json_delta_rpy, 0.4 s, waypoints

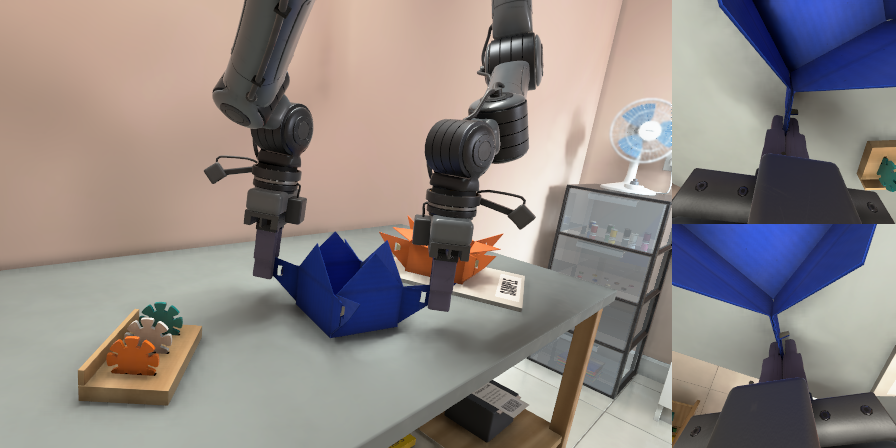R 38 43 50, -3 -2 -100, 7 -100 2, 5. L 295 50 50, 4 2 -100, -7 100 2, 5. Base. Camera 69 624 270, 21 -95 -23, -97 -24 11

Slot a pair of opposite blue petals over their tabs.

{"right": {"position": {"x": -0.3, "y": 2.1, "z": -0.2}, "rotation": {"roll": 0.4, "pitch": -0.5, "yaw": -3.4}, "grip": 0.00}, "left": {"position": {"x": 0.0, "y": -2.8, "z": -0.2}, "rotation": {"roll": -0.7, "pitch": 0.9, "yaw": -3.7}, "grip": 0.00}, "base": {"forward": 0.0, "left": -0.1, "turn_left": 0.0}}
